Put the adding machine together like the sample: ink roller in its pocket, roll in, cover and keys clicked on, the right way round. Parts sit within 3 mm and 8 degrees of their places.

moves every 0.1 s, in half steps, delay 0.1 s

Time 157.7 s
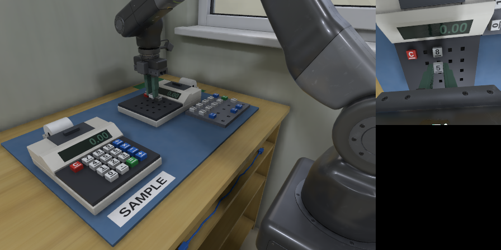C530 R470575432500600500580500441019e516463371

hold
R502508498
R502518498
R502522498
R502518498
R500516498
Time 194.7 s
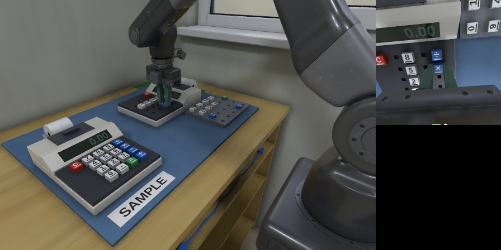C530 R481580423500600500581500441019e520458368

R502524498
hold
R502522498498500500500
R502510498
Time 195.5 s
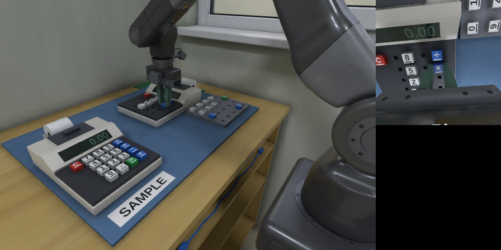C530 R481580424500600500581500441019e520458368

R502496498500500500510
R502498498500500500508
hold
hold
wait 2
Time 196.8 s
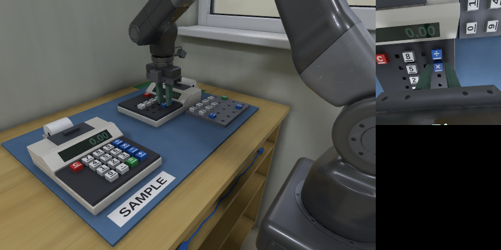C530 R481578423500600500581500442027e521457367

R548478490500450500500
R560494488500436500503
R564504486500430500500
R564506486500428500500
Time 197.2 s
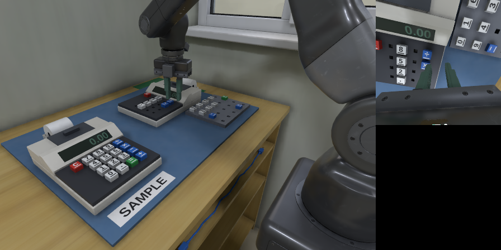C530 R491574422500600500596500474027e528452365

R566506486500428500500
R566506484500430500500
R564506484500430500500
R564506486500428500500
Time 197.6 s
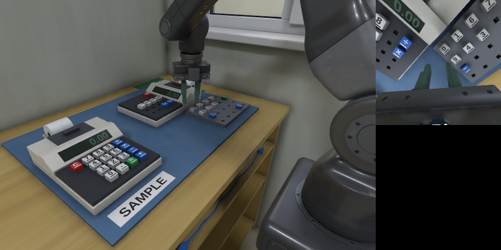C530 R505575419500600500596500526030e534448363

R564508486500430498500
R560512488500434498500
R544518490500450500500
R530524492500466500500
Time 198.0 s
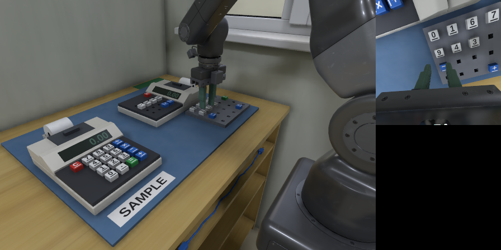C530 R518577416500600500571500571030e540446363

R516516494
R506504498500496500500
hold
hold
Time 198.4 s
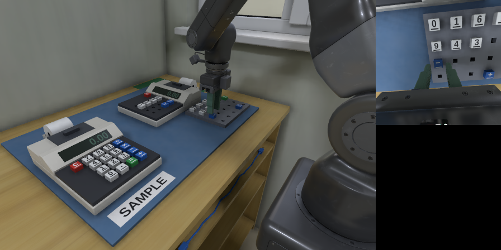C530 R522581415500600500559500581030e540446365

R500508498
R500518498
R500520498
R500516498
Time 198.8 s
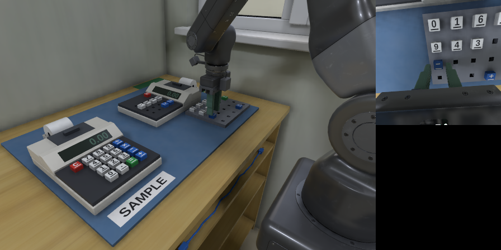C530 R522583415500600500559500581030e539447366

R500510498
R502506498
hold
hold
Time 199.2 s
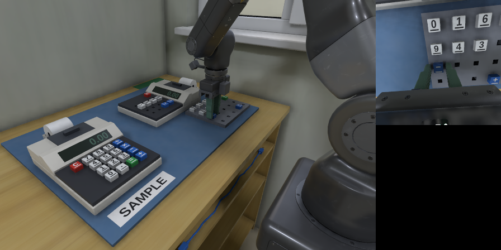C530 R522585415500600500559500581030e538449368

R500498498500500500470
hold
hold
hold
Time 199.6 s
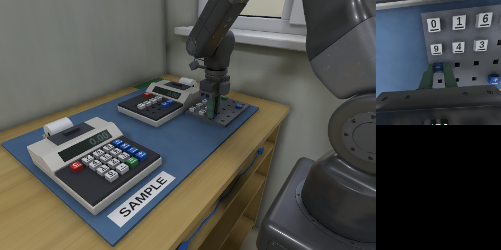C530 R522586415500600500559500581019e538449368

hold
hold
R502488498
R500474498
R488452500502512500500
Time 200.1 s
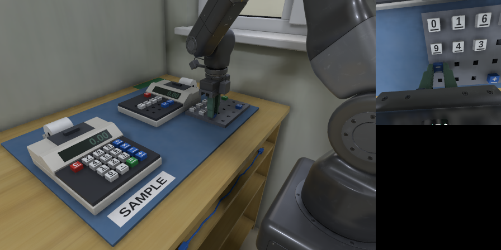C530 R522584415500600500559500581019e538448368

R474436502502526500500
R454444500500546500500
R436466500498564500500
R428484504500572500500
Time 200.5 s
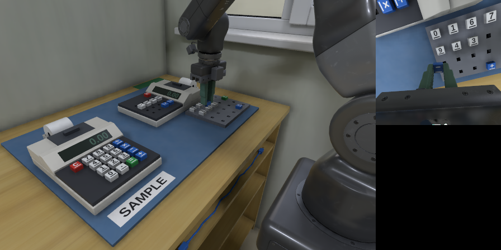C530 R515573415500600500578500563019e541444361

R428492504500574500500
R428492502500574500500
R428492502500574502500
R430492502500574502500
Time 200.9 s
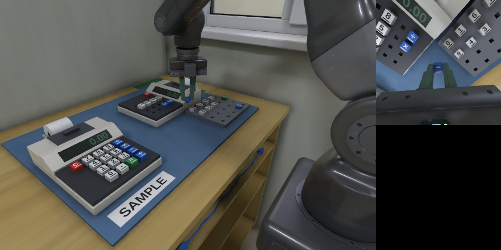C530 R499571416501600500599499513019e534447360

R430494502500572500500
R430498502500572500500
R434504502502568500500
R450516502502552502500
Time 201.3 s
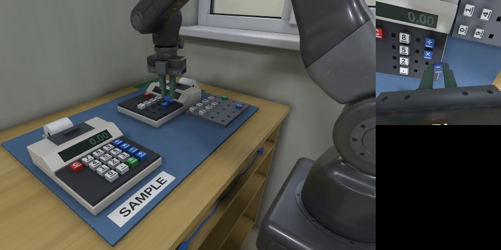C530 R483570417501600500592499460019e526451361

R470528502500534502500
R488522500500516502500
R496506500
hold
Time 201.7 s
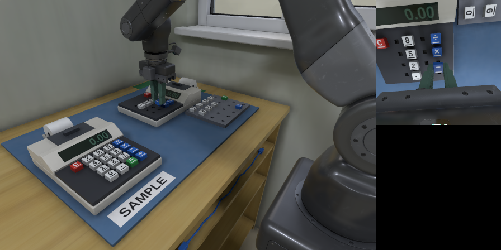C530 R477575418500600500581500441019e521455363

R502498498500500500500
R502500498
R502510500
R502518500
R502520500
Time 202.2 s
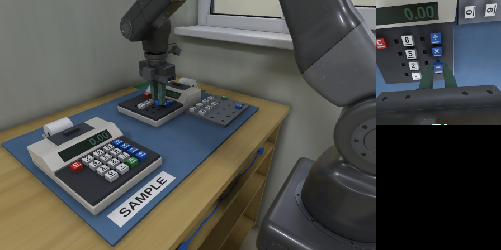C530 R477576418500600500581500441019e520455363

R502516498
R500516498
R502518498
R502520498
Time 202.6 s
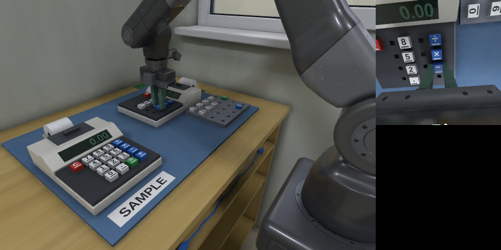C530 R477580418500600500581500441019e519457364

R502524498
R502526498
R502522498
R502508498
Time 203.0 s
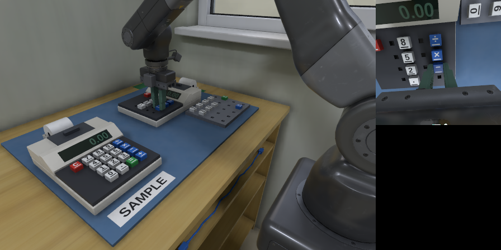C530 R477580418499600501581501441019e518458365

R502496498
R502492498
hold
hold
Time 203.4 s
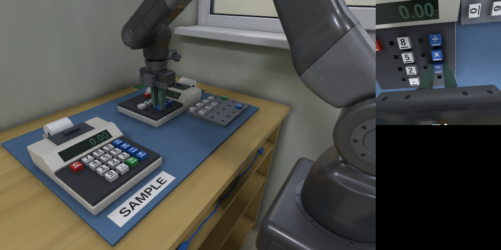C530 R477580418500600500581500441019e519457364

R502496498500500500510
R502498498500500500508
hold
hold
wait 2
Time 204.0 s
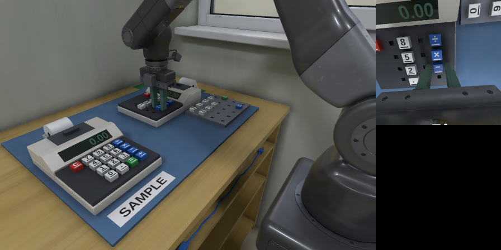C530 R477580418500600500581500441027e519457364

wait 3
R500490498
R504476500500498500500
R522456504500488500500
R546442510500472500500
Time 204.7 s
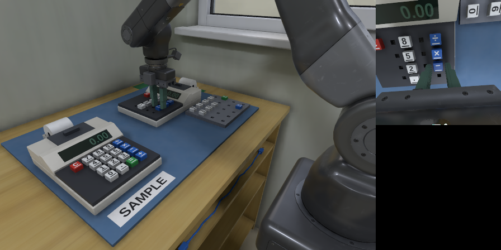C530 R477578418500600500581500442027e520456364

R578454516500452500500
R604478521500436500503
R616494523500428500500
R618502523500424498500
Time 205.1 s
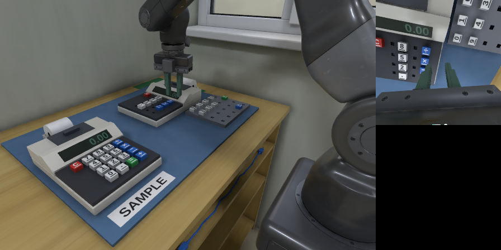C530 R493569421499600500596501471027e531449363

R616506523500424498500
R616506523500426500500
R616506523500426500500
R616508523502426498500
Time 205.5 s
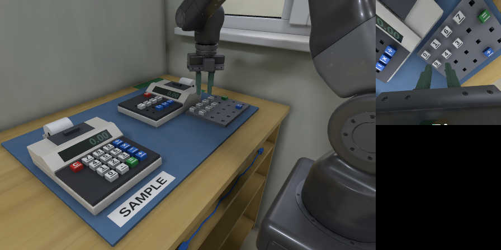C530 R518570427499600500597501526027e542446366

R614518523502426498500
R606530521500430500500
R576542516500450500500
R544546508500470498500
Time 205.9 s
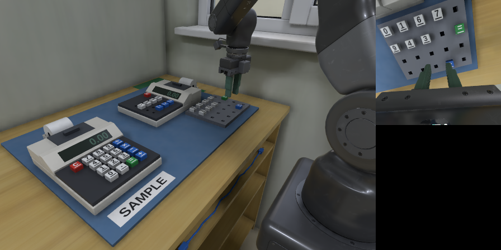C530 R542574432499600500569501572030e552446372

R518530502
R506510500502496498500
hold
hold
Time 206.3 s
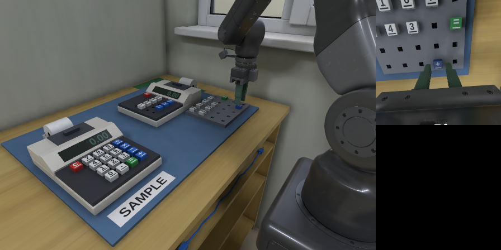C530 R548581434500600500559500581030e553449377

hold
hold
R500508498
R500516496
R500518498
